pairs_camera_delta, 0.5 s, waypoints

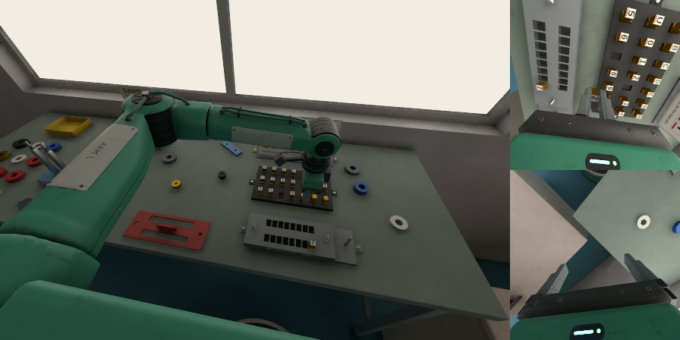R 601 92 378, 1 70 71, -70 -51 50, 110. L 151 72 600, 1 69 72, 18 -71 68, 15. Base. Camera 568, 0 -70 -72

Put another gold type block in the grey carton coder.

R: position x=+0 y=+0 z=+0 | L: position x=-18 y=+80 z=-77 rotation rx=-0.4 ry=-0.1 rz=+0.1 grip=-6 | base forward=+0 left=+0 turn_left=+0.0
